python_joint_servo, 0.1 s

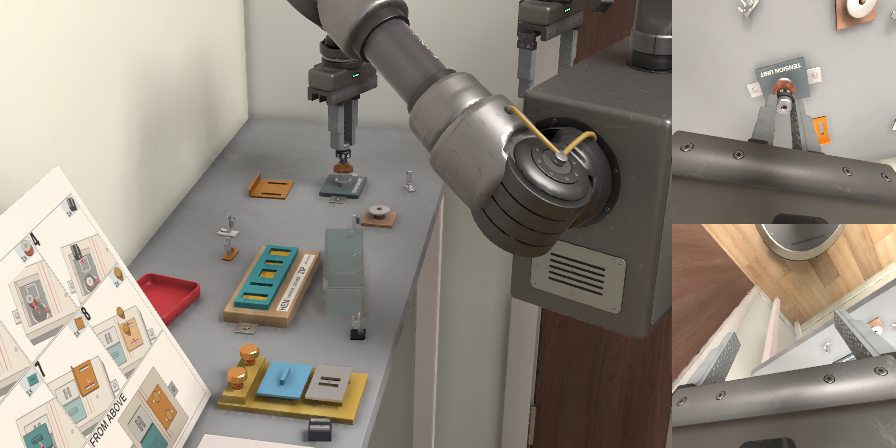R joints 164 26 -114 142 -40 49 -146, 273 -160 1051, 0 0 -100, 0 100 0, 110. L joints 120 -7 -110 75 -75 35 170, 535 -18 943, 0 0 -100, 2 100 0, 18. Torso joints 584. Base. Camera -437 1256 1562, 55 -71 -43, -79 -61 -1
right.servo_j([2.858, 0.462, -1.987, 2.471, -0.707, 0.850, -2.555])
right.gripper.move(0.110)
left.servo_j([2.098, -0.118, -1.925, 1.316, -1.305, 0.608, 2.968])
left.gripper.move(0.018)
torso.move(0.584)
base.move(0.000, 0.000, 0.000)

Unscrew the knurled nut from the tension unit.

right.servo_j([2.859, 0.462, -1.985, 2.472, -0.706, 0.850, -2.553])
left.servo_j([2.099, -0.114, -1.922, 1.323, -1.306, 0.606, 2.972])
left.gripper.move(0.033)
